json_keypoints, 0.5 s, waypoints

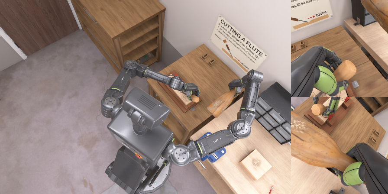R 581 -302 1090, -12 -39 -91, 22 88 -41, 0, tips 15 46 120, 22 50 125, 4 43 123, -12 47 122, -27 49 109. L 474 -99 989, -12 -39 -91, -93 36 -3, 32, tips 15 -21 124, 22 -69 125, 4 -68 125, -13 -63 121, -27 -63 109. Base. Camera -173 -203 2278, 33 26 -91, 59 -81 -2
{"right": {"points": [595.7, -254.9, 1199.6, 578.8, -311.0, 1094.4, 583.2, -293.3, 1086.1], "thumb": [14.8, 46.5, 120.3], "index": [21.8, 49.8, 125.5], "middle": [4.1, 43.0, 123.1], "ring": [-12.2, 47.1, 121.9], "little": [-27.4, 49.0, 109.1]}, "left": {"points": [487.8, -52.2, 1098.1, 449.4, -89.7, 987.7, 497.9, -108.3, 989.4], "thumb": [15.1, -21.4, 124.2], "index": [21.9, -69.0, 125.5], "middle": [3.9, -67.7, 125.4], "ring": [-12.7, -62.8, 121.5], "little": [-27.1, -63.2, 109.4]}, "base": [0.0, 0.0, 0.000]}

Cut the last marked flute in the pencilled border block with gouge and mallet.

{"right": {"points": [594.9, -255.4, 1201.2, 576.3, -310.8, 1095.9, 580.5, -293.0, 1087.7], "thumb": [22.7, 81.5, 97.2], "index": [16.8, 15.7, 103.4], "middle": [5.9, 33.0, 116.8], "ring": [-12.2, 47.0, 121.9], "little": [-27.1, 49.7, 109.1]}, "left": {"points": [487.7, -52.0, 1098.5, 456.1, -92.0, 988.3, 490.9, -105.5, 989.6], "thumb": [15.1, -58.4, 110.2], "index": [19.9, -45.0, 117.5], "middle": [4.7, -56.4, 121.2], "ring": [-12.4, -58.6, 119.8], "little": [-27.1, -63.1, 109.4]}, "base": [0.1, 0.1, 0.000]}
